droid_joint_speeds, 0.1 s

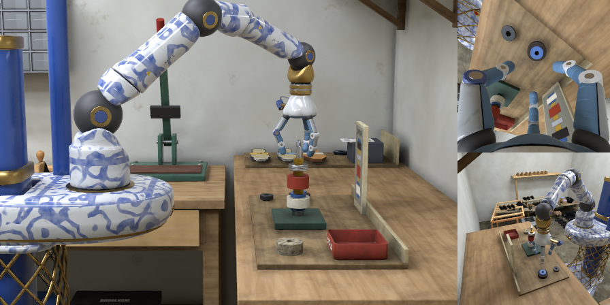R joints -16 42 18 73 -13 66 32, 559 249 155, -1 0 -100, 100 4 -1, 71, tips 0 -44 146, 37 22 146, -38 22 146. Torso joints 540. Base. Camera 338 -1628 457, 2 99 -16, 100 -2 0

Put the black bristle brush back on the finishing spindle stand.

[-0.09, 0.28, -0.07, 0.09, -0.06, -0.37, 0.08, 0.50, 0.000, 0.000, 0.000, 0.000, 0.000, 0.000, 0.000, 0.000, 0.000, 0.000, 0.000, 0.000, 0.00]
